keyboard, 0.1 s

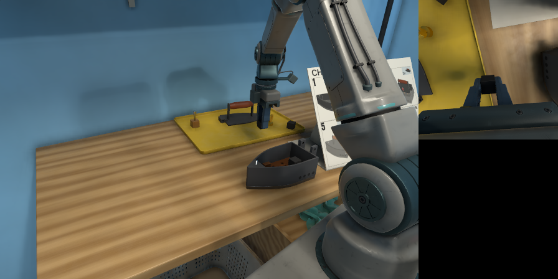R 174 388 866, 0 100 0, 29 0 -96, 24. Base. Camera 467, 0 46 89, 100 0 0

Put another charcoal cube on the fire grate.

> d4 r6 s25 q1 x24
